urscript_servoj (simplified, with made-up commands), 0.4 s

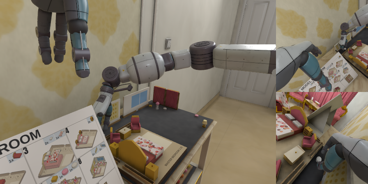R joints 116 4 -107 61 -42 59 102, 737 231 857, -3 5 -100, -46 89 6, 22, tips 21 29 153, 23 87 155, 9 55 93. L joints 90 108 -32 132 98 -74 33, 464 452 1228, 0 0 -100, -100 0 0, 119, tips 22 14 152, 30 -130 154, 6 -130 154. Torso joints 424. Base. Camera 130 564 1287, 70 -63 -34, -65 -76 5
right: servoj([2.0200, 0.0681, -1.8692, 1.0695, -0.7384, 1.0225, 1.7834])
right: rq_move(208)
right: set_thumb([0.021, 0.029, 0.153])
right: set_index([0.023, 0.087, 0.155])
right: set_middle([0.009, 0.055, 0.093])
left: servoj([1.5634, 1.8866, -0.5577, 2.3064, 1.7128, -1.2917, 0.5677])
left: rq_move(0)
left: set_thumb([0.022, 0.014, 0.152])
left: set_index([0.030, -0.130, 0.154])
left: set_middle([0.006, -0.130, 0.154])
set_torso([0.424])
set_base([0.000, 0.000, 0.0000])

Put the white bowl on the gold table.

right: servoj([1.9909, 0.0683, -1.8732, 1.0634, -0.7464, 0.9995, 1.7704])
right: rq_move(209)
right: set_thumb([0.021, 0.028, 0.154])
right: set_index([0.022, 0.087, 0.155])
set_base([0.000, 0.000, 0.0001])
